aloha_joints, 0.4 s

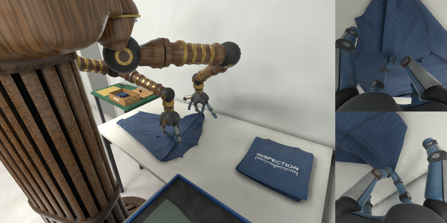R joints 54 85 -119 87 76 -57 67, 725 -423 66, 13 -7 -99, 89 -44 14, 0, tips 0 -8 180, 115 0 177, 0 11 180, -127 0 173. L joints -13 72 -107 91 71 -75 64, 392 -283 62, 0 0 -100, -70 71 0, 0, tips 0 7 179, 115 0 177, -1 -10 181, -115 0 177. Torso joints 440. Base. Camera -422 -579 694, 83 31 -47, 31 -95 -8
[-0.231, 1.260, -1.859, 1.591, 1.233, -1.302, 1.120, 0.00, 0.000, 0.007, 0.179, 0.115, 0.000, 0.177, -0.001, -0.010, 0.181, -0.115, 0.000, 0.177, 0.941, 1.478, -2.084, 1.524, 1.332, -0.996, 1.174, 0.00, 0.000, -0.008, 0.180, 0.115, 0.000, 0.177, 0.000, 0.011, 0.180, -0.127, 0.000, 0.173, 0.440, 0.000, 0.000, 0.000]

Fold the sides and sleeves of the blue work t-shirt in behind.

[-0.204, 1.279, -1.833, 1.641, 1.247, -1.341, 1.170, 0.00, 0.000, -0.018, 0.162, 0.116, 0.000, 0.177, 0.000, 0.028, 0.152, -0.116, 0.000, 0.177, 0.942, 1.478, -2.084, 1.524, 1.332, -0.996, 1.174, 0.00, 0.000, 0.019, 0.162, 0.116, 0.000, 0.177, 0.000, -0.026, 0.153, -0.130, 0.000, 0.170, 0.440, 0.000, 0.000, 0.000]
